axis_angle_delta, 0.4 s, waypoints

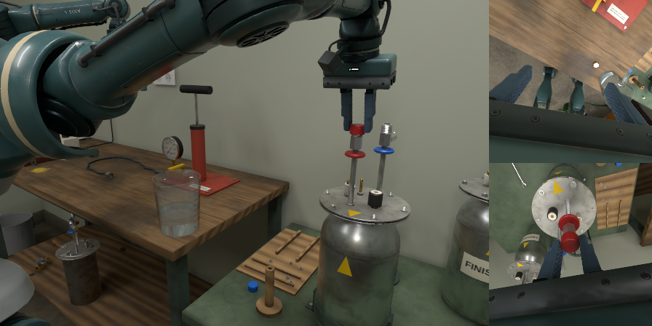R 309 -619 1127, 22 -8 -97, 29 96 -2, 26. L 483 26 1175, 0 0 -100, 0 -100 0, 110. Base. Camera -317 -609 1231, 91 31 -29, 32 -95 0

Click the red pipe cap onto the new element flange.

right position: 0.2 0.1 0.0; rotation: 0.52 -0.85 0.00 0.5; gripper: 4.0
left position: 0.0 0.0 0.0
base: 0.0 0.0 0.0
